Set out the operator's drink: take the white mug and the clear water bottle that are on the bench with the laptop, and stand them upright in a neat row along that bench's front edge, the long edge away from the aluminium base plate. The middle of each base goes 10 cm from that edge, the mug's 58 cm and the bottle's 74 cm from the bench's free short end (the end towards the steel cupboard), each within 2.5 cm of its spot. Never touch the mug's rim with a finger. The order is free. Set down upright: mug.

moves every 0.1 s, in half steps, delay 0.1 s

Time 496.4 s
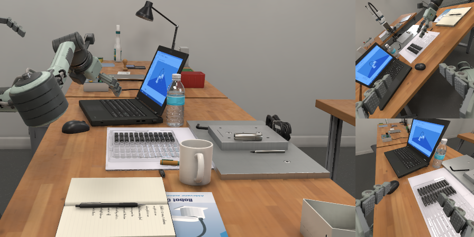C513 R445560596518556581592520465116e438544464 L366532640582553478459527413116e272569671

hold
R500494500e500494500 L500494500
R500480500e500480500 L500480500e500480500
R500464500e500466500 L500464500e500464500
R500456500e501462502 L500456500e503456500
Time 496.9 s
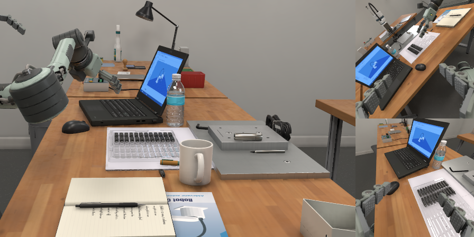C513 R445557596518556581592520465116e438542464 L366528640582553478459527413116e272567671

R500456500e503464503 L500456500e503456500
R500462500e500460500 L500462500e500462500
R500476500e497464497 L500476500e496474498
hold
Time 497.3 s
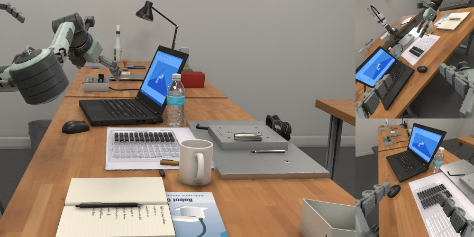C513 R445548596518556581592520465116e439534464 L366519640582553478459527413116e272558672

hold
hold
hold
hold
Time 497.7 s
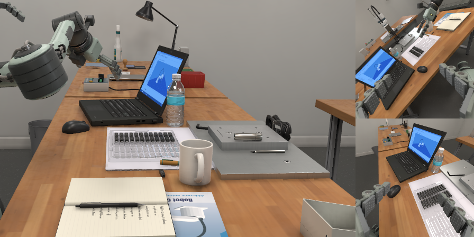C513 R445547596518556581592520465116e438531464 L366519640582554478459527413116e272557671

R516502512499496498500
R534504526496492498500
R551508540495488497500
R565508550493484495500e564616603
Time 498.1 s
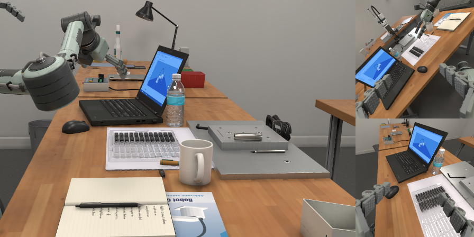C513 R450548600515558580593518469116e443537468 L366519640582553478459527413116e272557671

R575510559489480494500e557604620
R581510565488476492500
R583510568486474491500
R583512568485472489500
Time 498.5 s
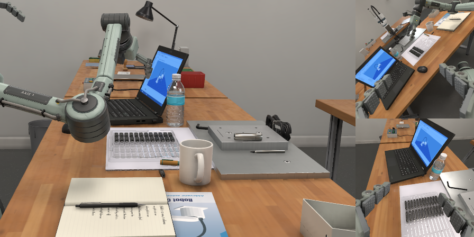C513 R466550613504564577598512485116e455559493 L366519640582554478459527413116e272557671

R585512567485472489500e519496613
R586510565488474489500e514478610
R585508564488476489500
R582510564489478491500
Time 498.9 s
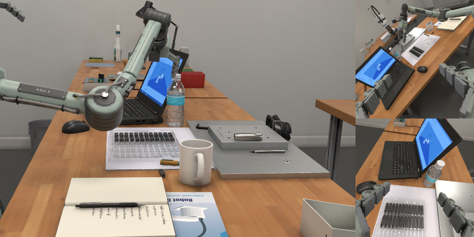C513 R484553628492572569600505507116e460559520 L366519640582554479459527413116e272557671

R574508557491482492500
R565506547492488491500
R550504533495494491500
R535502522498498494500
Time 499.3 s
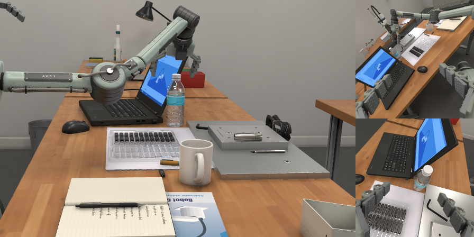C513 R499555640485577562598502521116e458548544 L366519640582554478459527413116e272557671

R522500510499500496500
hold
hold
R504500499
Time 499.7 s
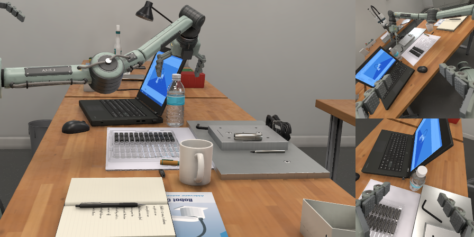C513 R502555642485578561597500523116e456543550 L366519640582554478459527413116e272557671

hold
R501500502
R499510508
R500526518
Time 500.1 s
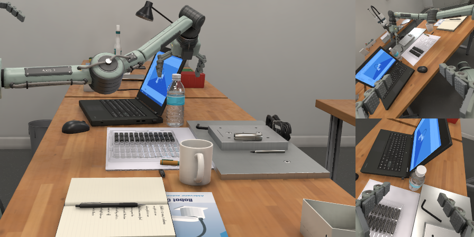C513 R502555642486578561598500522116e456543550 L366519640582553478459527413116e272557671

R501548534
R501564547
R499568551
R498564547
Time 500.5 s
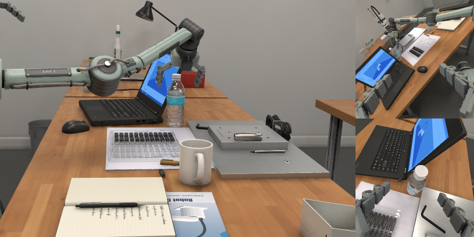C513 R502567650486578561597500522116e454546555 L366519640582554478459527413116e272557671

R496550538
R495538531502500499460
R494528524502500499460
R496524520500502500460
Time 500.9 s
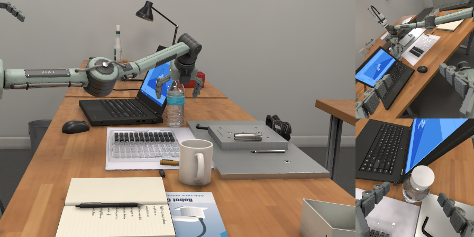C513 R501577658486578561597500523116e450547562 L366519640582554478459527413116e272557671

R499514511500502500460
R500504503500500500460
R500500500500500500460
R500500500500500500466
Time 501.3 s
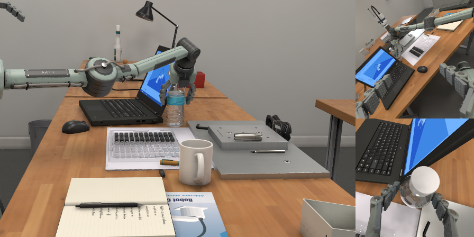C513 R501580660486578561598500522076e449548565 L366519640582553478459527413116e272557671

hold
R500500500
hold
hold
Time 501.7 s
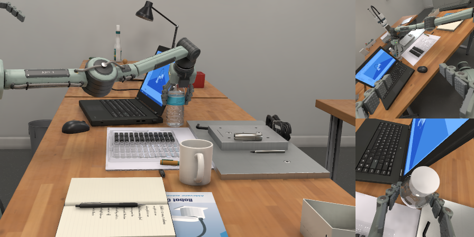C513 R501580660486578561598500522060e449548565 L366519640582553478459527413116e272557671

hold
hold
hold
R496482495
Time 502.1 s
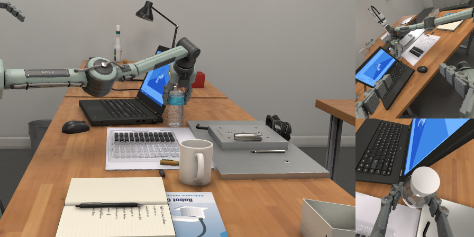C513 R501580660486578561598500522055e449548565 L366519640582553478459527413116e272557671

R492460491
R481436482
R472426471
R456436456
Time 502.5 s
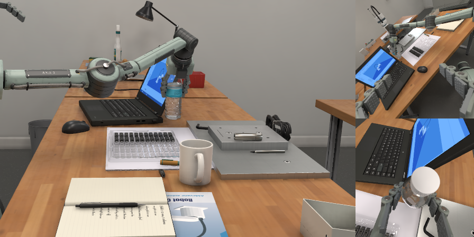C513 R498570657487578561598500522055e451548561 L366519640582553478459527413116e272557671

R442454442
R431474430e524546412
R424488423e516550409
R423496421e510542409
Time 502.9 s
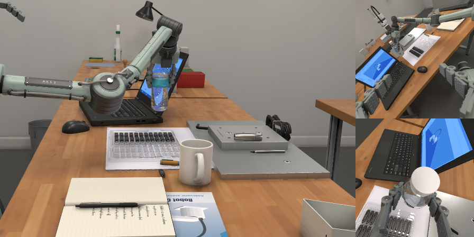C513 R485562644488578562598499521055e457555543 L366519640582553478459527413116e272557671

R420498421e506530410
R422498422e503516412
R423498421
R423498421
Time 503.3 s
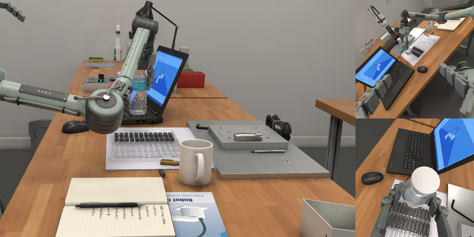C513 R468562627487578562598499521055e459562523 L366519640582553478459527413116e272557671

R422498422
R422498422
R423496421
R423496421
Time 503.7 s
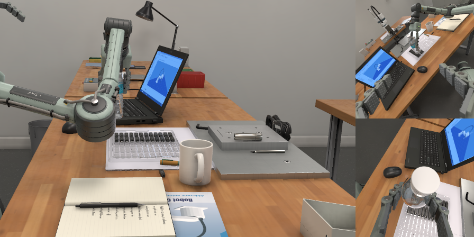C513 R451562610487578562598499521055e457561503 L366519640582553478459527413116e272557671

R424498423
R427506426
R434514433
R447526445
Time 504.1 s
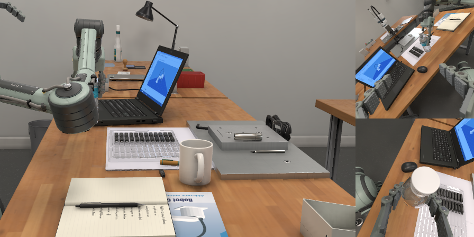C513 R434564593487578562598500522055e450551480 L366519640582553478459527413116e272557671

R462534459
R476534473
R487526485
R496512493
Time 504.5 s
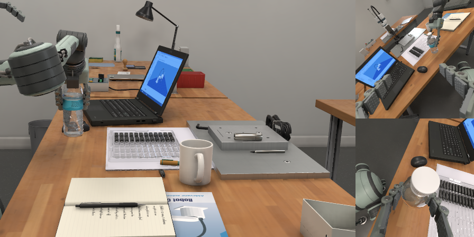C513 R427571586486578561598500522055e438530464 L366519640582553478459527413116e272557671

hold
hold
hold
R500518500
